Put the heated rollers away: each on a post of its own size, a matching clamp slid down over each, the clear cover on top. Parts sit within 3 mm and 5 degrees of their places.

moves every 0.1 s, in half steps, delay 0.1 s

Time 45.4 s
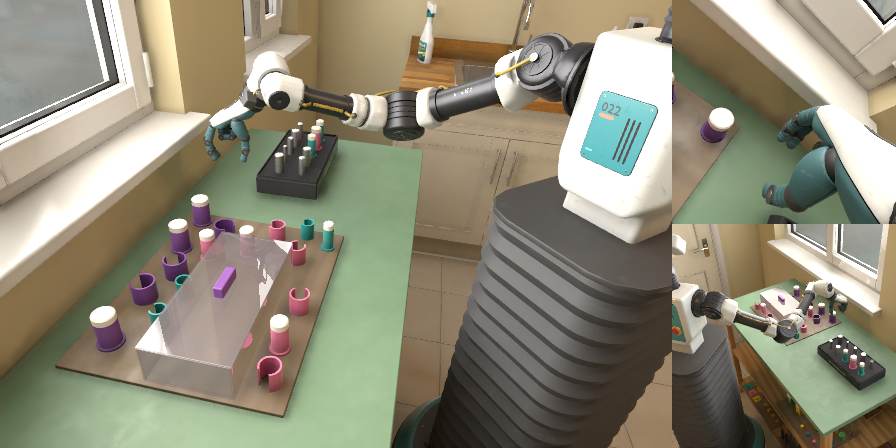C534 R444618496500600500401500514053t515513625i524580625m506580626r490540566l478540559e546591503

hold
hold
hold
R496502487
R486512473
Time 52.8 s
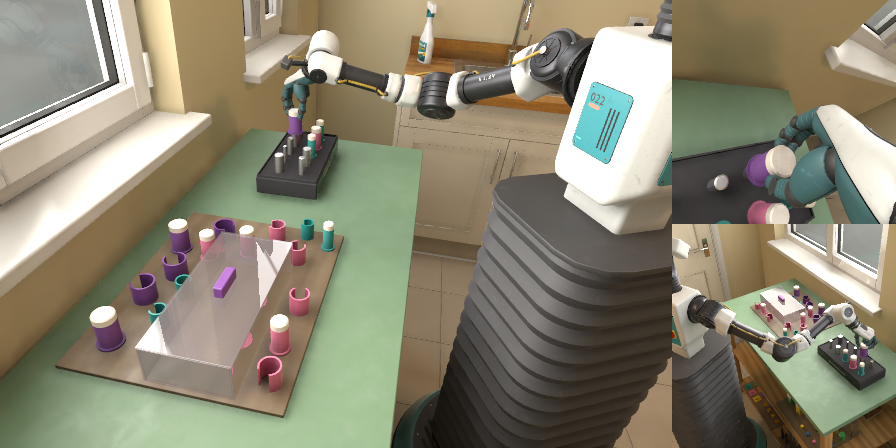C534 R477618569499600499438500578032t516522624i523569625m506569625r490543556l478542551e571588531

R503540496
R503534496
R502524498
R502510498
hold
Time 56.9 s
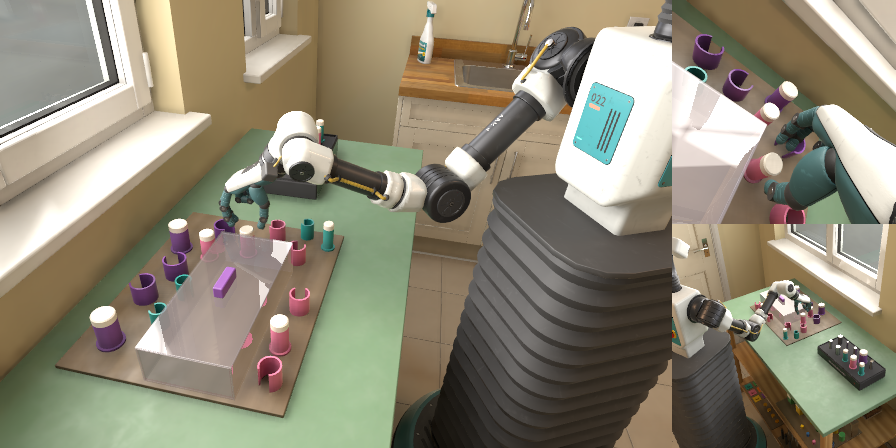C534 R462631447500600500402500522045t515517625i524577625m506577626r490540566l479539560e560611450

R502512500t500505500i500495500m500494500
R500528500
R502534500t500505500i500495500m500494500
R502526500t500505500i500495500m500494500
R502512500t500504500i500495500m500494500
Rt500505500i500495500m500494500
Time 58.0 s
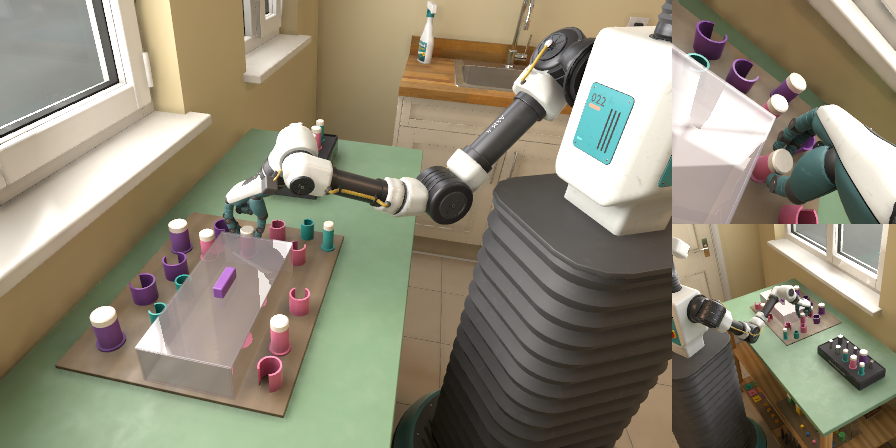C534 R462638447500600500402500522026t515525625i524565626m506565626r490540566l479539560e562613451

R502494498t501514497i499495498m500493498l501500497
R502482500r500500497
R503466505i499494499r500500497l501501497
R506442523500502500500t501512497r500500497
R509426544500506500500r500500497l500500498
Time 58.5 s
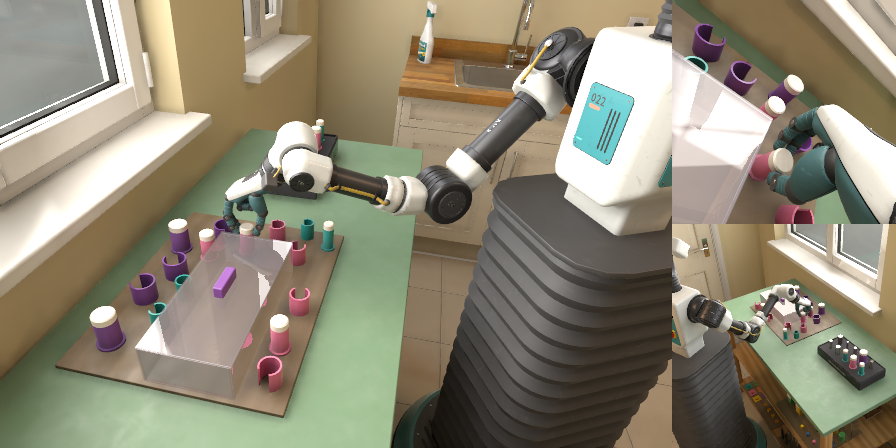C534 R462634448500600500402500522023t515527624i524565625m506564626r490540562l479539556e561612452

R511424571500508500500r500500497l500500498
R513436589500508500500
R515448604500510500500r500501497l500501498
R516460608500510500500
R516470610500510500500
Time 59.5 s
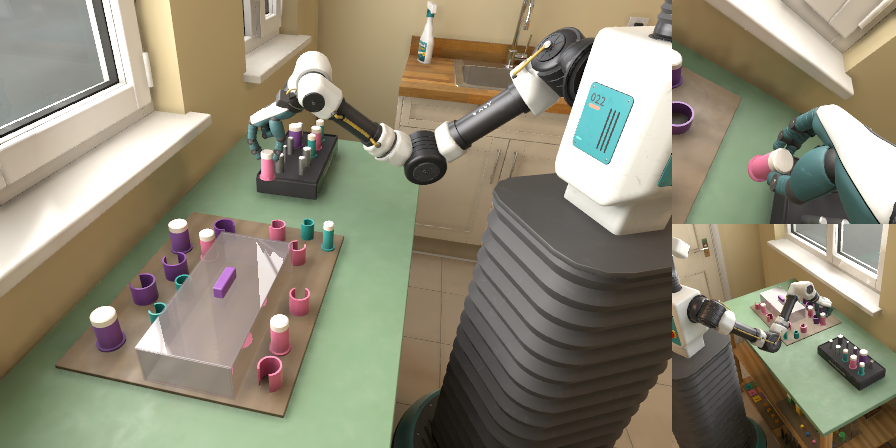C534 R468613498500600500407500538023t515526624i524565625m506564626r490542557l478541551e559608496

R516478610500510500500
R518478612502512500500
R518478612502512500500
R517480614500512500500
R516484612500510500500
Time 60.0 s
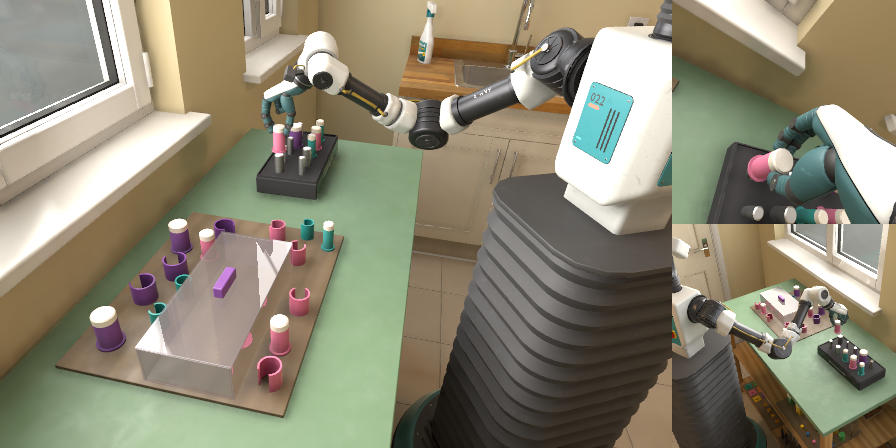C534 R472609528500600500411500546023t515526624i524565625m506564626r490542556l478542551e567596522

R516490610500510500500
R516500600500510502500
R513510581500508502500
R510516550502506500500
R506516525
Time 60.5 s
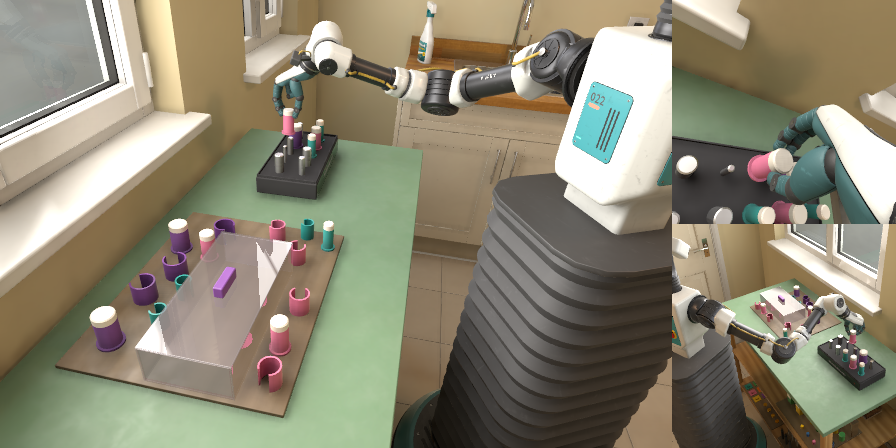C534 R475610553500600499415500553023t515526624i524565625m506564626r490542556l478542551e574585535

R503510507
hold
hold
hold
R502504498
R502510498
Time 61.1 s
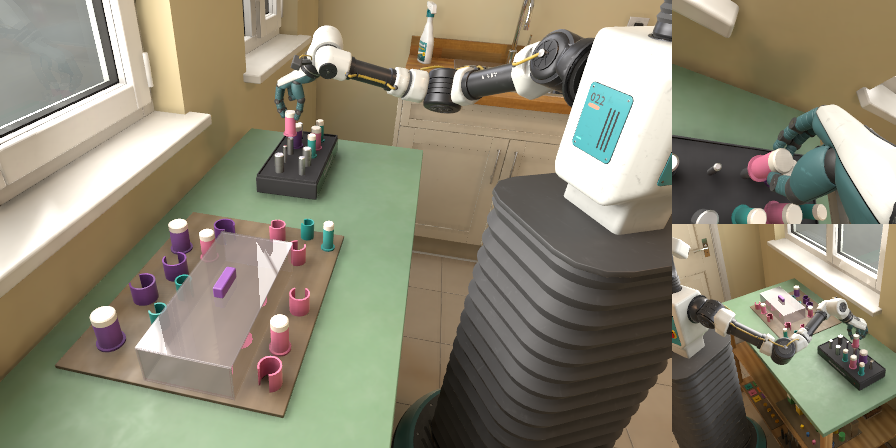C534 R475612555500600500416500554023t515526624i524565625m506564626r490542556l478542551e575585535

R502516498500500498500
R502518498
R500524498
R502530498
R502538498
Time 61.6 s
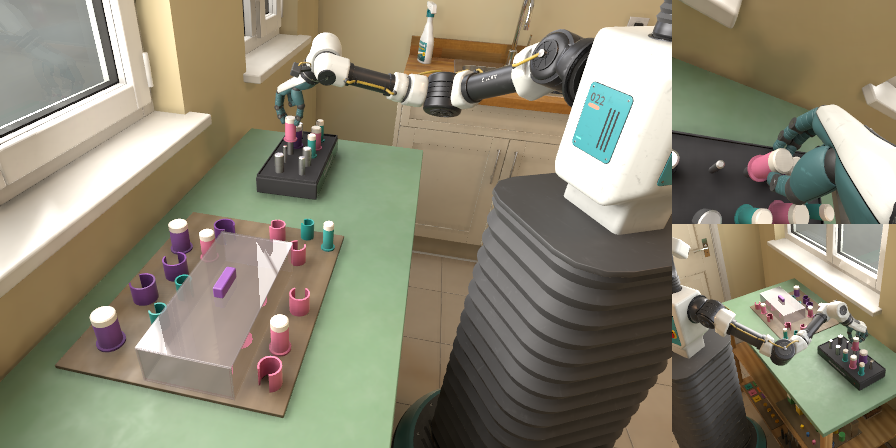C534 R475618555501600500416501554023t515526624i524565625m506564626r490542556l478542551e575588533

R502540498
R502534498
R502524498
R503510496
R503500496
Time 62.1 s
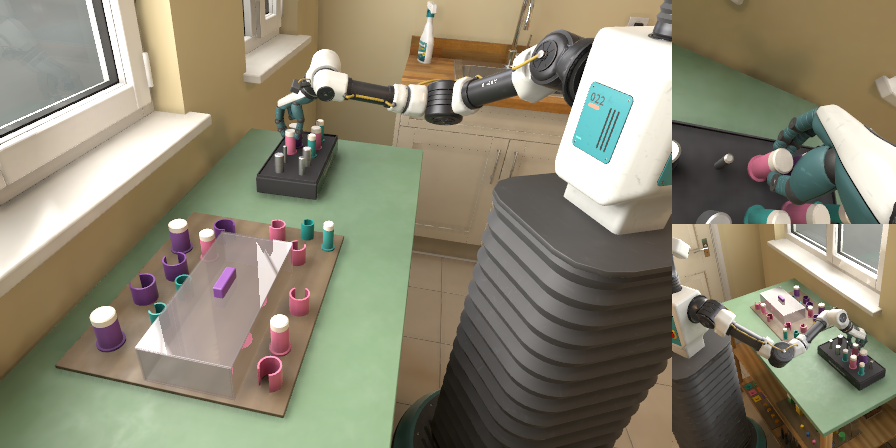C534 R475627555501600500416501554023t515526624i524565625m506564626r490542556l478542551e576592531

hold
hold
R502496498500498500500t501506499i500497499m500496499
R502496498500496500500t499500500i500499500m500499500
R502494498500498500500t500498500i500502500m500502500
R502488498500502500500t500496500i500504500m500504500
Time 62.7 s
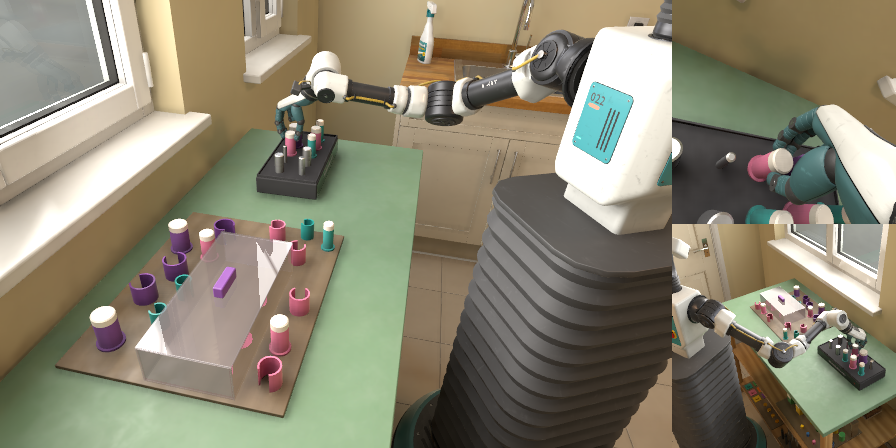C534 R475627555501600500415501553025t515525625i524566626m506565626r490542556l478542551e576592531

R502478498t500494500i500508500m500509500r500499502l500499501
R503466496t500496500i500506500m500508499r500497503l501497503
R507452485500496502500t500498500m500504499r500498506l500498504
R512446467500492502500l501499506
R520460440500484500500t500501500r500500503
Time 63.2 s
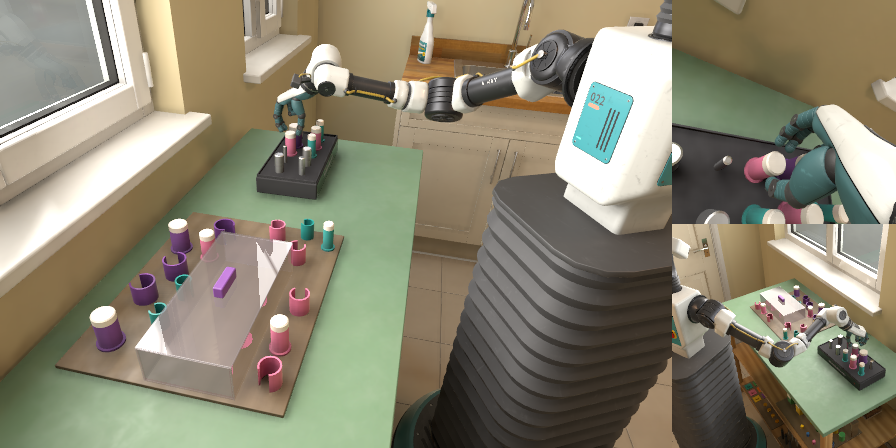C534 R476620553500600500415500552038t515520625i524573625m506573625r490540561l478540554e577587535

R528484416500478500500r500500502l501500504
R533504400500472500500r500500502l500500502
R534512392498470500500r500500502
R532514392498470500500r500500502l500499501
R532516392498470500500
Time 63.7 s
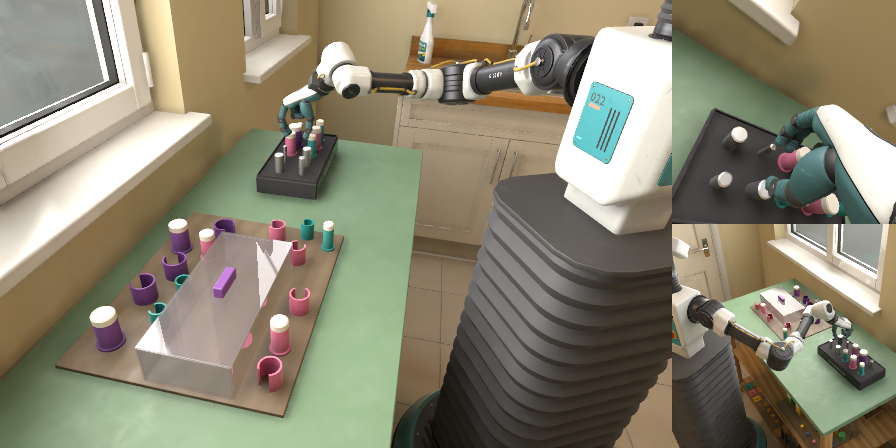C534 R483619531500600501406500533037t515521625i524573625m506573625r490540564l479540559e585582541

R533516390498470500500r500500501
R532514392498470498500
R532514392500470500500
R530514392500470500500
R533514390500470500500
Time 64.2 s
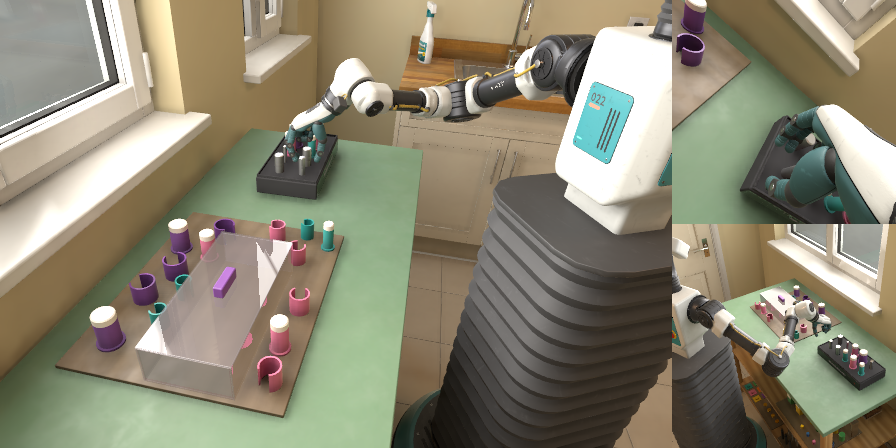C534 R491623504500600501400500507037t515521625i524573625m506573625r490540565l479539560e587599531

R532514392498470500500
R532514392500470500500
R532514392500470500500
R530514392500470500500
R532514394500470498500
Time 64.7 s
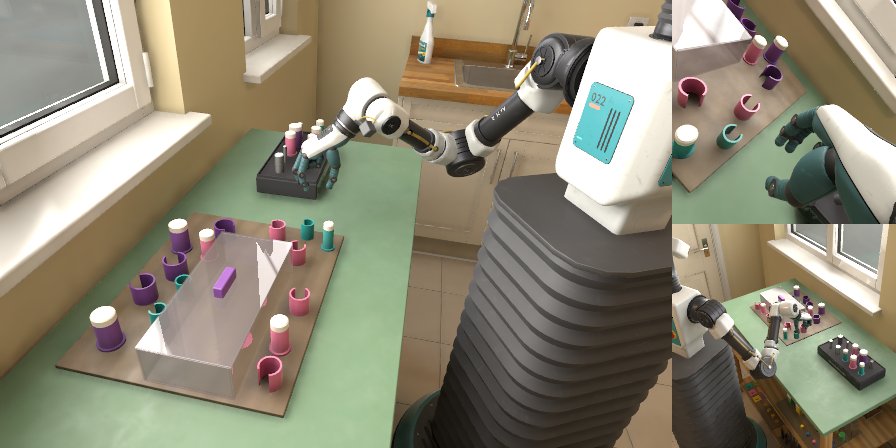C534 R499627477499600500402499481037t515521625i524573625m506573625r490540565l479539560e587622501

R528512405500474498500
R523508421500478500500
R517506444500484500500
R512502465500490500500
R507500483
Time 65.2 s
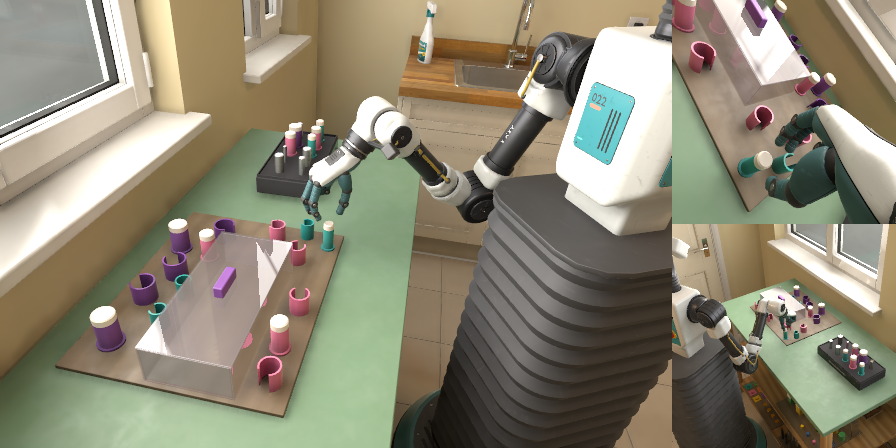C534 R505630457500600500407500463037t515521625i524573625m506573625r490540565l479539560e589629476

hold
hold
R500514498498500500500t500506500i500495500m500495500
R500530498
R502536500t500505500i500495500m500495500
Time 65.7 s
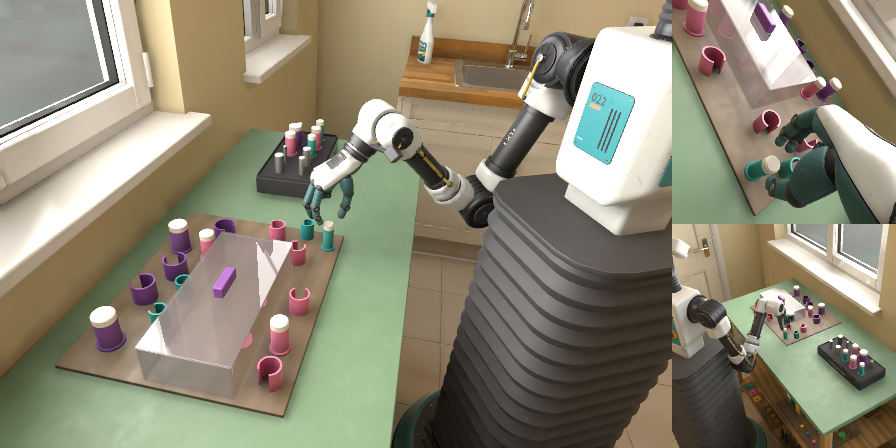C534 R505634456500600499408500462030t515525625i524569626m506570625r490540565l479539560e591630476

R502526500t500505500i500494500m500495500
R502514498t500505500i500495500m500495500
Rt500505500i500494500m500495500
Rt500505500i500494500m500495500
Rt500501500i500498500m500499500
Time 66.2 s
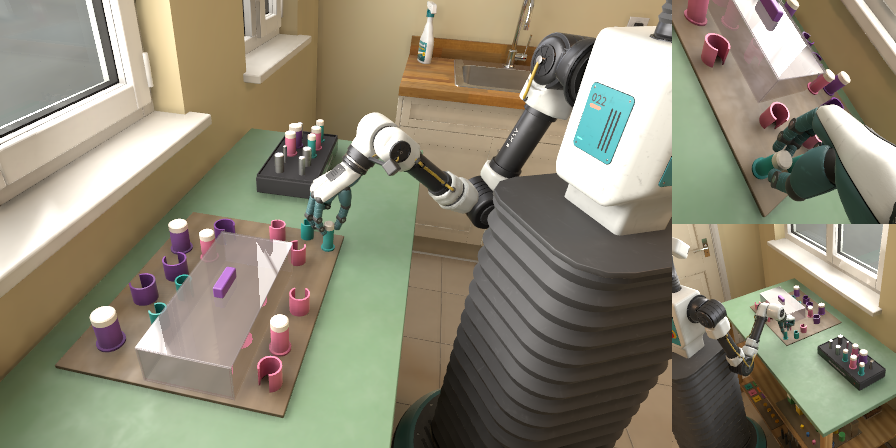C534 R505638456500600499408500462018t515530625i524563626m506564625r490540565l479539560e594630476

Rt501506498i499498499m500498499
Rt501511496i499497498m500497498r500501498l501501498
Rt501513496i499495498m500495498r500500497
R500496498t501511497i499494498l501500497
R500484500m500494498r500500497l500500497
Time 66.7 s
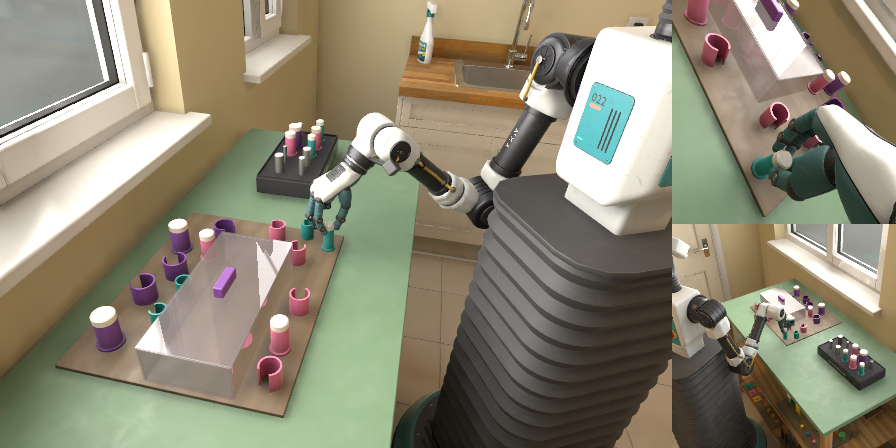C534 R505638456500600499408500462016t515532624i524563625m507563625r491540563l479539557e594630476

R498468502r500500497
R492444513r500500497l500500498
R486426526r500500497l500501498
R474420548
R464428567r499501498l500501498
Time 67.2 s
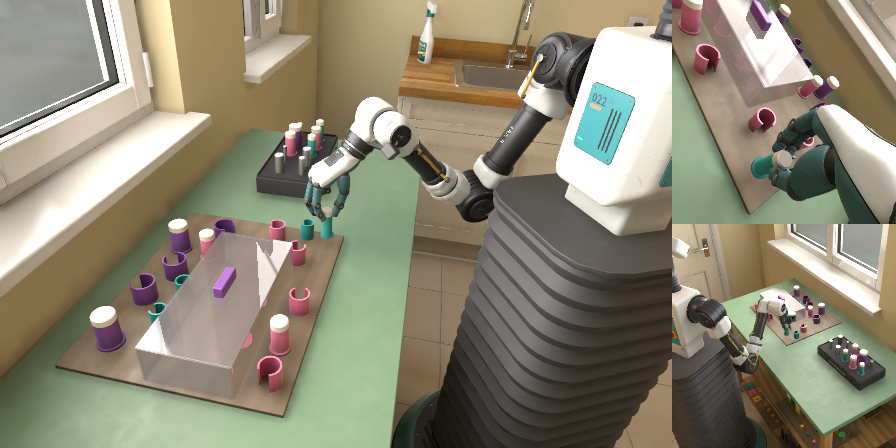C534 R503626460500600499408499462016t515532624i524562625m507563625r491540559l479540554e584626487

R458442582
R455456590
R454468594r500501499l500501498
R456476596
R458482596
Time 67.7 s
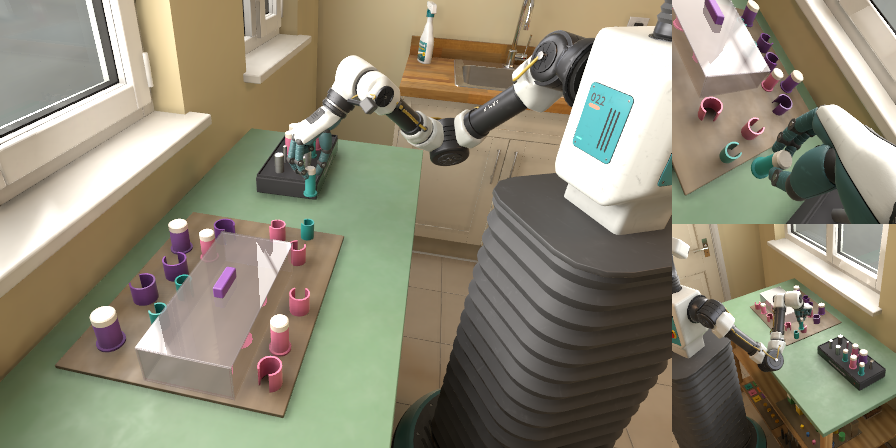C534 R491615483500600500408500462016t515532624i524562625m507563625r490541557l478541552e577603523

R459484599r500501499
R461484601
R462486603
R464486604
R466486604
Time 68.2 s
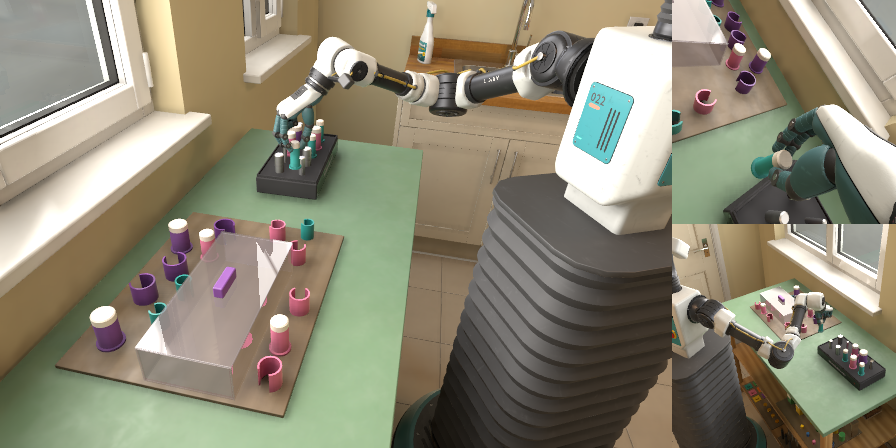C534 R481612509500600499408500461016t515532624i524562625m507563625r490542556l478542551e578584537

R470488605
R475492601
R481498592
R486502575
R491506551
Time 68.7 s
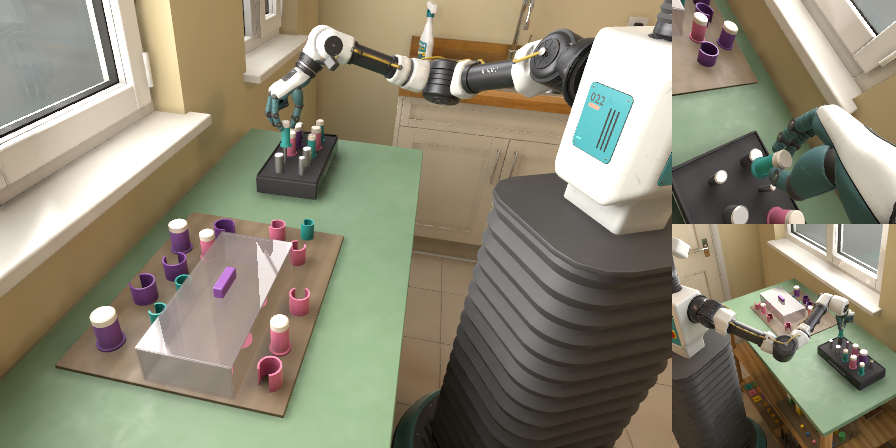C534 R474611534500600499408500461016t515532624i524562625m507563625r490542556l478542551e572580536

R497506528
R502504511
hold
hold
hold
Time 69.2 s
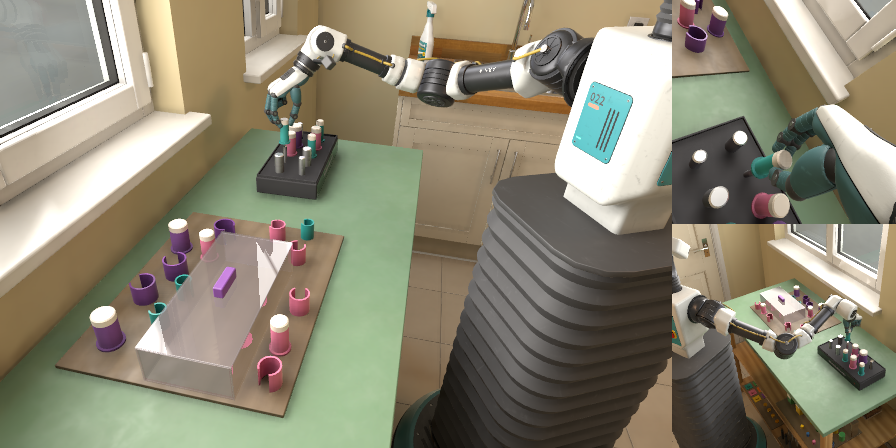C534 R473612540500600499408500461016t515532624i524562625m507563625r490542556l478542551e571580535

R502502498502500500500
R504508499504500503500
R504514499
R504518499
R502524498
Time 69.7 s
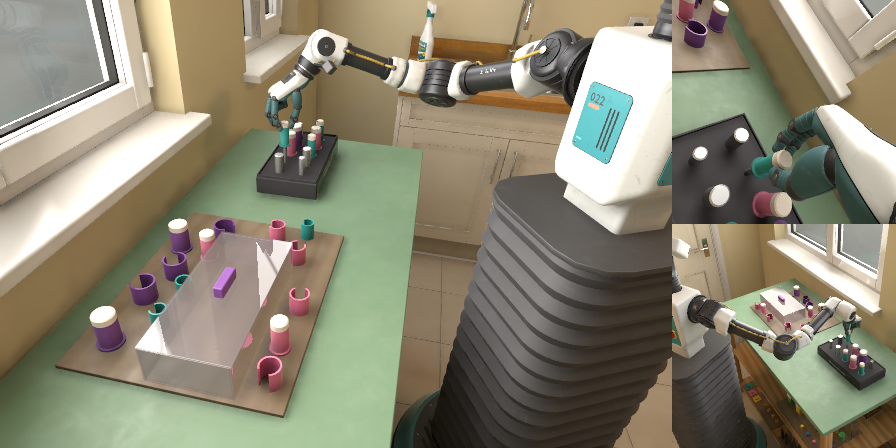C534 R473616541499600501408499461016t515532624i524562625m507563625r490542556l478542551e572581535

R502530498
R502536498
R505540497
R505534497
R502524498
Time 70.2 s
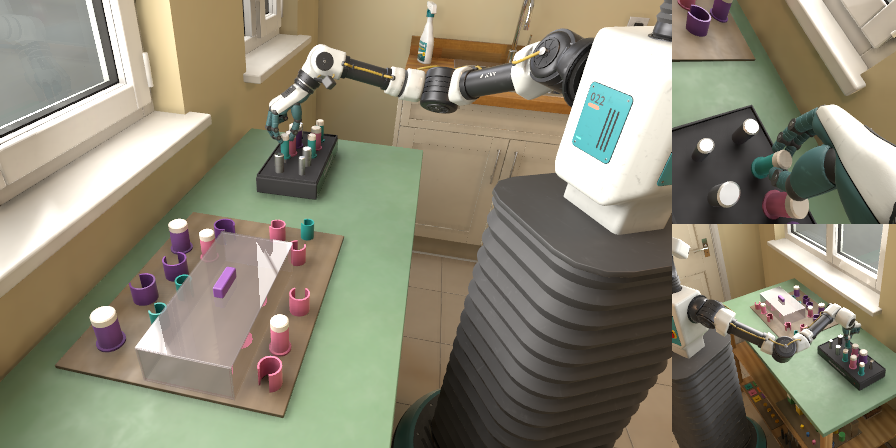C534 R473625540499600501408499461016t515532624i524562625m507563625r490542556l478542551e573585534

R502510498
R502500498
hold
hold
R502496498500498500500t500505499i499497500m500497499
Rt500499500i500499500m500499500
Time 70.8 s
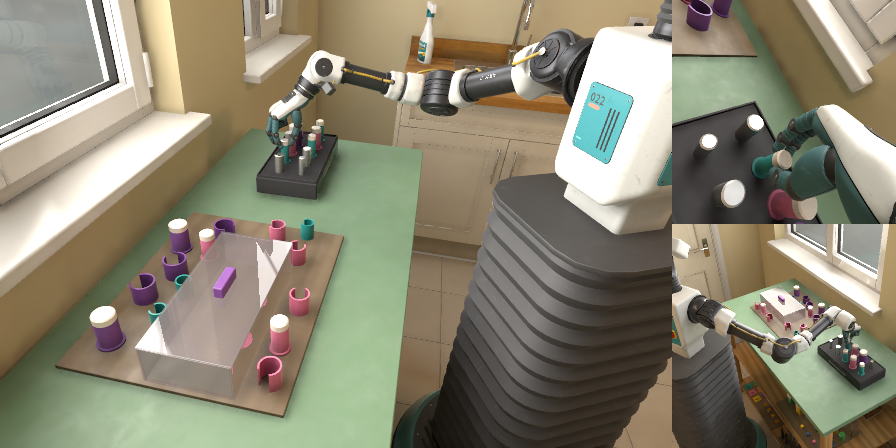C534 R473627541499600501408499461016t515532624i524563625m507563625r490542556l478542551e573586533

R503494496t500498500i500502500m500502500
R502488498500502500500t500496500i500504500m500505500
R502478498t500490500i500511500m500511500r500499502l500499501
R503468496t500488500i500513500m500512500r500497503l501497503
R501452484i500509500m500508500r500499506l501498505
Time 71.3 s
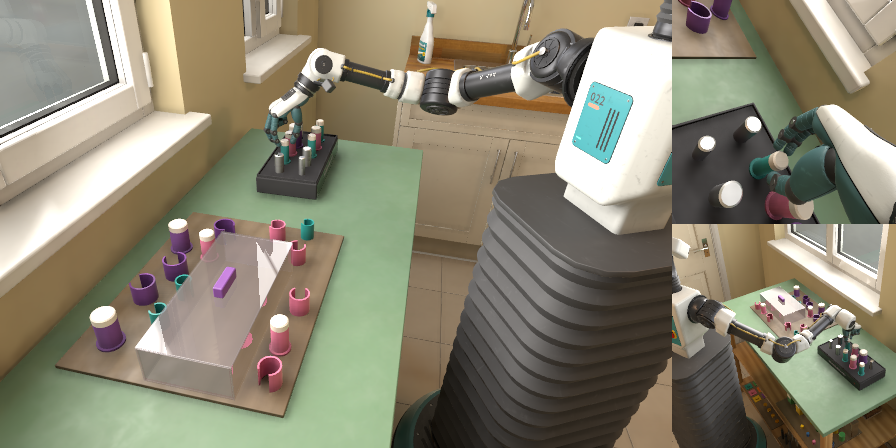C534 R473624540499600501408499461037t515521625i524573626m507573625r490541558l478540552e573585534

R493444468r500500504
R484460440r500499503l500500502
R478488415r500500502l500501503
R472506398r500500502
R469510393r500500502l500500503
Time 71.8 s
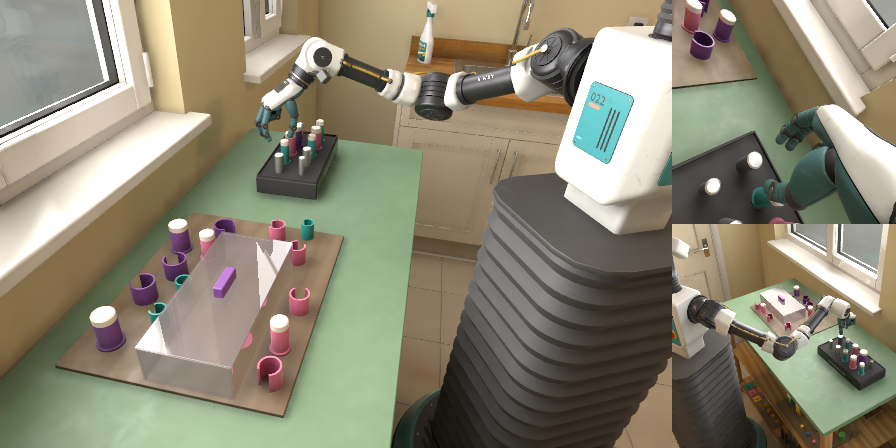C534 R468618525499600501408499461045t515517624i524576626m507576625r490540563l478540558e567590526

R467512393r500500502
R469514393500502498500r500500502
R469514391
R469514391
R469512393
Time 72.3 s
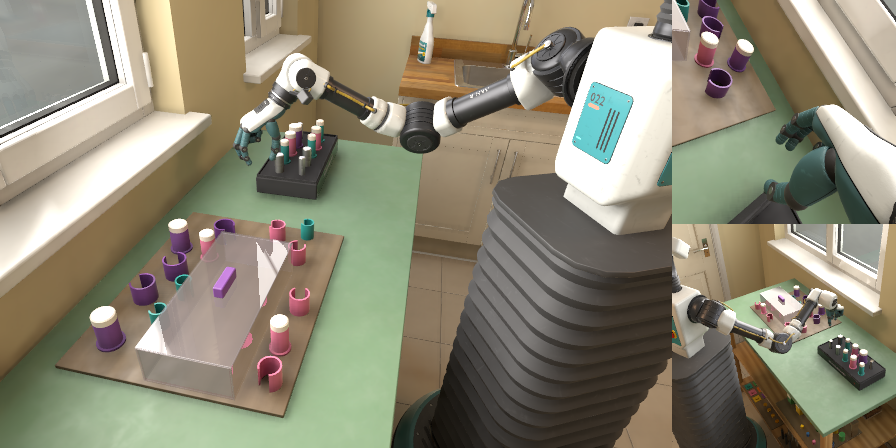C534 R460622498500600500407500462045t515517624i524576626m507577625r490540566l478539559e556601503

R471512396
R471514394
R471514394
R471512394
R469512393
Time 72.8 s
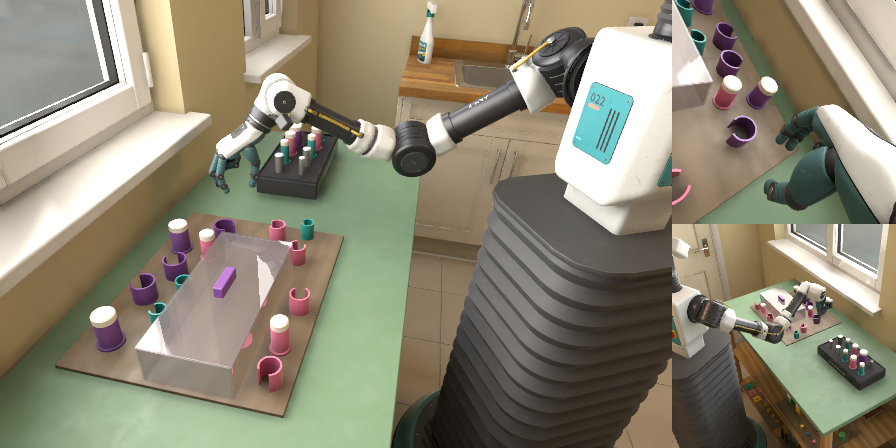C534 R451626471500600500407500462045t515517624i524576626m507577625r490540566l478539559e549602478

R471512394
R471512396
R475510407
R480508424
R487504447
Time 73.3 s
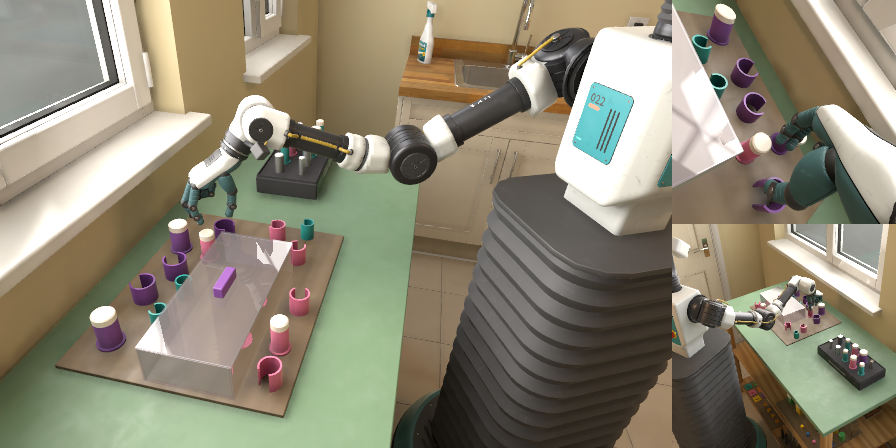C534 R444630447500600501407501462045t515517624i524576626m507577625r490540566l478539559e544595459

R493502466
R499498484
hold
hold
hold
R502512500498500500500t500505500i500494500m500495500
